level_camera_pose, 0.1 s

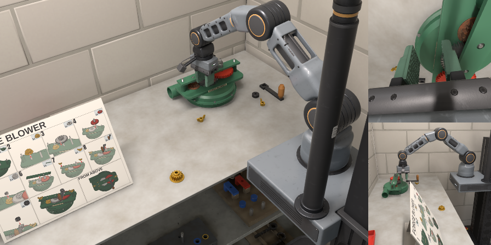R 17 879 1369, 0 100 0, -70 0 71, 36. Base. Camera 1015, -4 62 78, 100 7 0
R504720592500600500430500571036 B500500500

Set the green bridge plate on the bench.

R508715604500600500438500578058
